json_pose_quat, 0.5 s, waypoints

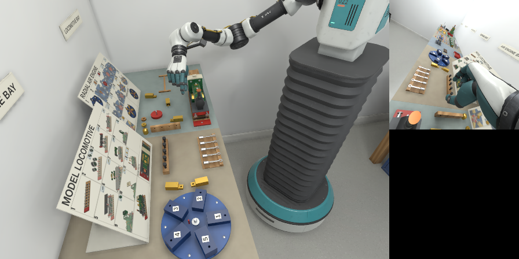R 529 -365 1062, 20 28 -94, 73 59 33, 25, tips 15 19 125, 15 75 125, 6 43 75, -10 40 67, -21 39 60. Base. Camera 1005 266 1553, -46 -57 -67, -73 68 -8
{"arm": {"position": [0.529, -0.365, 1.062], "rotation": [0.034, 0.417, 0.892, 0.171], "gripper": 0.025, "thumb": [0.015, 0.019, 0.125], "index": [0.015, 0.075, 0.125], "middle": [0.006, 0.043, 0.075], "ring": [-0.010, 0.040, 0.067], "little": [-0.021, 0.039, 0.060]}, "base": [0.000, 0.000, 0.000]}

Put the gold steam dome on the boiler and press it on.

{"arm": {"position": [0.534, -0.365, 1.061], "rotation": [0.032, 0.417, 0.892, 0.171], "gripper": 0.026, "ring": [-0.010, 0.040, 0.066], "little": [-0.021, 0.039, 0.059]}, "base": [0.076, -0.052, 0.155]}
